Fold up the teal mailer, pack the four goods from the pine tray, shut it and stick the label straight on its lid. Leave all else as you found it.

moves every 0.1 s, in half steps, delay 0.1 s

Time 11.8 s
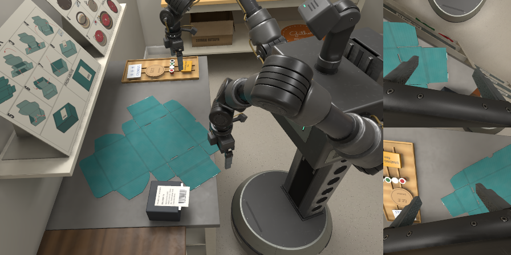C548 R467682515500600500532500405110e519595546 L509705401500600500532500405110e533592360

hold
B500500502
B500500507
B500500515
B500500524
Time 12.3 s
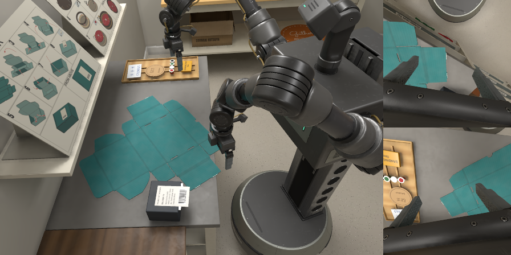C548 R465682513500600500534500406110e517595544 L509705399500600500534500406110e535592359

L501500497 B500500531
R500500496 B500500537
B500500544
R499498498 B500500551
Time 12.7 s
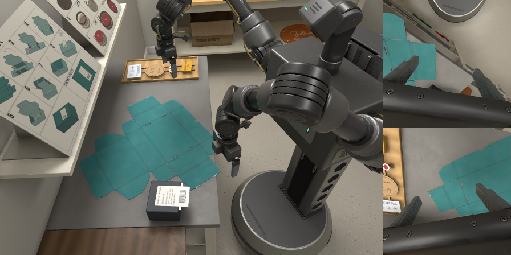C548 R458682500500600500542500409110e508595538 L513705391500600500542500409110e540592354

R499498498 L501500497 B500500557
B500500561
B500500567
B500500571
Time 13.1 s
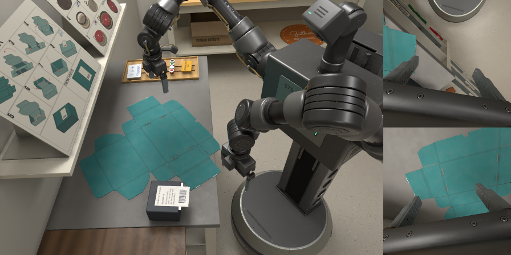C548 R448682473500600500558500418110e492595520 L521705376500600500558500418110e554592345

B500500574
B500500579
R501500497 B500500580
B500500581
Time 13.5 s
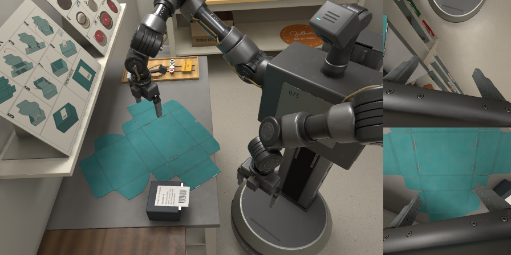C548 R442682432500600500577500436110e471595486 L538705357500600500577500436110e581592335

B500500584
B500500584
R502498499 B500500583
B500500583
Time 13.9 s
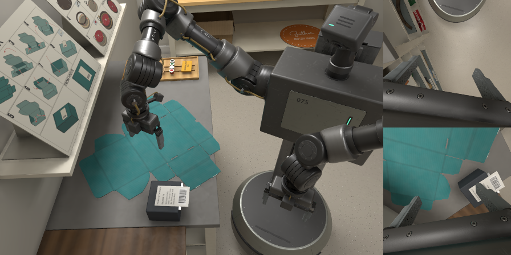C548 R447682392500600500590500457110e461595451 L558705344500600500590500457110e605592333

B500500582
B500500579
B500500576
B500500572
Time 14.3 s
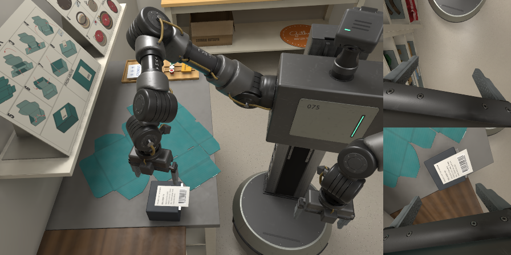C548 R459682361500600500597500477110e460595425 L578705337500600500597500477110e623592336

B500500568
B500500562
R499500503 B500500557
B500500552
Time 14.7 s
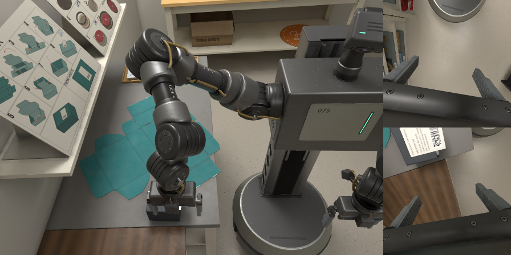C548 R476682334500600500600500497110e464595397 L597705334500600500600500497110e642592342

B500500545
B500500538
R499500503 B500500530
L498500501 B500500523
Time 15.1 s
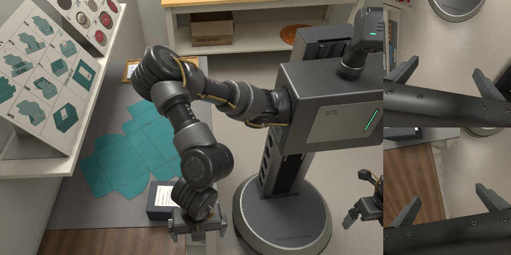C548 R489682319500600500599500510110e470595378 L610705335500600500599500510110e654592349

B500500516
R496498502 B500500509
B497500502
R498500501 B487500499
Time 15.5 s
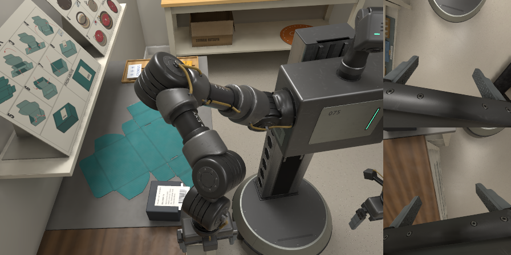C548 R494682314500600500599500514110e473595371 L614705335500600500599500514110e658592352

B474500499
B461500500
B450500500
L499496507 B443500501
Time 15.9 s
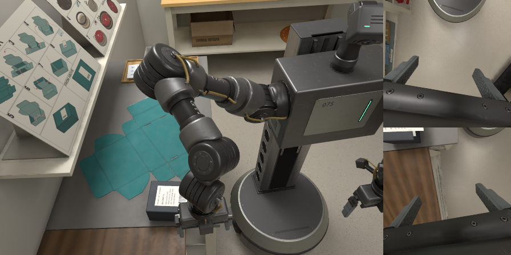C548 R491683327500600500599500514110e471595382 L611705348500600501599500514110e657592362

B440500501
L499500498 B439500501
B443500501
B448500500
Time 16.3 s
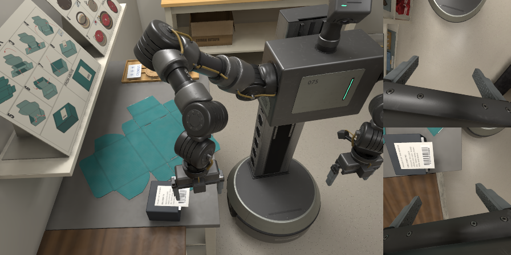C548 R488682356500600500599500514110e467595413 L607705377500600500599500514110e652592394

B457500500
B469500500
B483500500
B494500499
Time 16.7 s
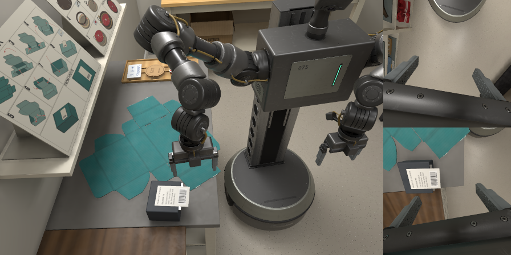C548 R486682371500600499599500514110e465595426 L605704391500600500599500514110e651592407

B500500494
B501500486
B501500478
R496498506 B500500471
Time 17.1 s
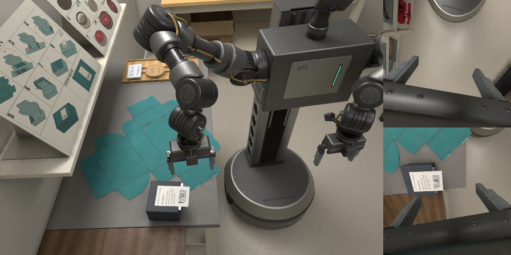C548 R482682374500600500599500511110e463595432 L602705390500600500599500511110e647592406

B500500464
B500500457
R500500500 B500500451
L498500501 B500500445
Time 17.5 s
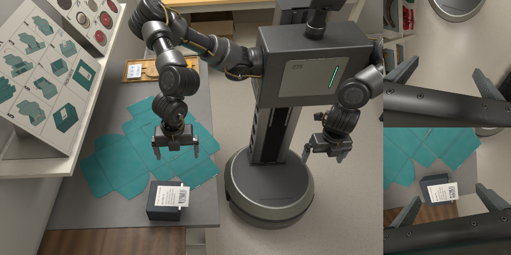C548 R470682386500600500600500500110e458595443 L592705390500600500600500500110e640592401

B500500439
B500500435
R499500503 B500500429
B500500426
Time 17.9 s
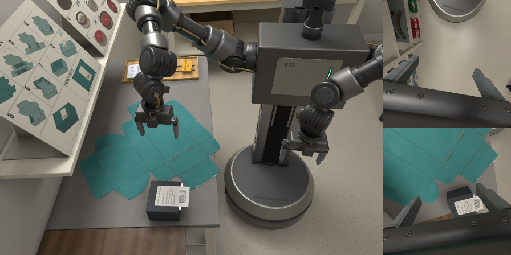C548 R451682415500600500598500479110e452595476 L571705393500600500598500479110e619592393

B500500422
B500500420
B500500419
B500500417
